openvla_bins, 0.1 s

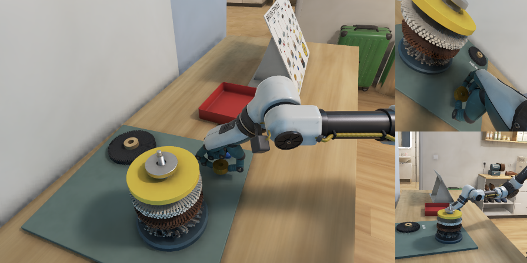R 55 90 597, 6 78 62, -96 -13 26, 20, tips 18 23 107, 17 70 108, 7 45 62, -10 42 56, -22 42 51. Base. Camera 1250, -6 -78 -62

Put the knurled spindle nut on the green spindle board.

128 131 131 128 128 128 13 128 128 128 128 128 128 128 128 128 128 128 128 128 128 128 128 128 128
